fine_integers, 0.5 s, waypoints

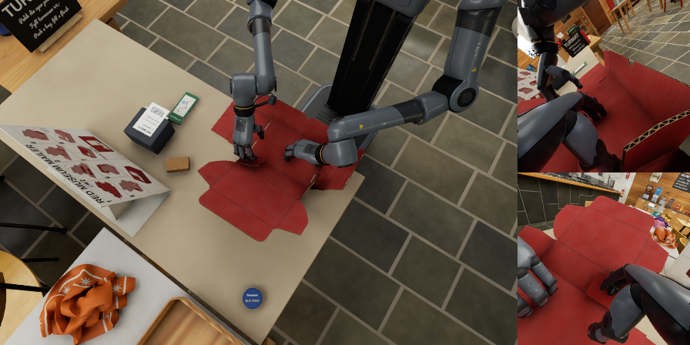R 592 -70 850, -17 27 -95, 97 22 -11, 61, tips 16 8 123, 27 85 125, 6 86 125, -16 86 121. L 519 78 818, 1 -1 -100, -11 99 -1, 76, tips 18 3 123, 27 -90 125, 6 -91 124, -17 -93 121. Base. Camera 930 245 1821, -26 -24 -93, -61 80 -4
59240,-6958,85046,-17911,-21930,-1482,6116,1647,777,12318,2700,8481,12539,560,8606,12462,-1612,8637,12103,51935,7784,81775,-1696,31279,-210,7643,1752,264,12301,2749,-8982,12464,560,-9076,12392,-1670,-9271,12104,0,0,0

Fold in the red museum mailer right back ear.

59732,-8254,85705,-17829,-22158,-1071,6223,1688,812,12319,2701,8686,12432,560,8620,12438,-1648,8632,12107,51670,7867,80497,-1613,31403,-33,7448,1668,-167,12387,2748,-9164,12467,560,-9187,12409,-1708,-9289,12103,-1,0,3
